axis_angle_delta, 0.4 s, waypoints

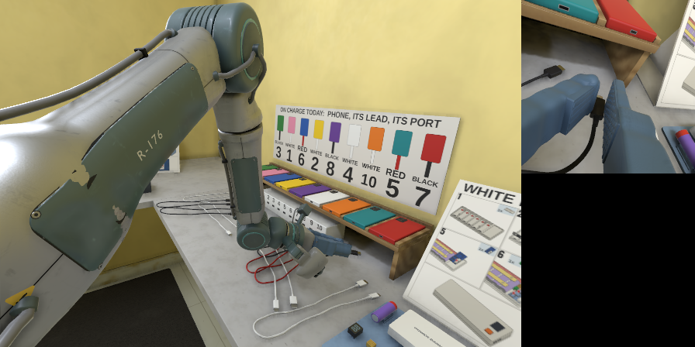R 526 430 67, 95 -1 -30, 3 -99 13, 10. Base. Camera 199 -83 426, 19 94 -28, 98 -19 4

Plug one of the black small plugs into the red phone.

position: -1.3 7.5 5.1; rotation: -0.01 -0.03 1.00 14.8; gripper: 0.9
base: 0.0 0.0 0.0
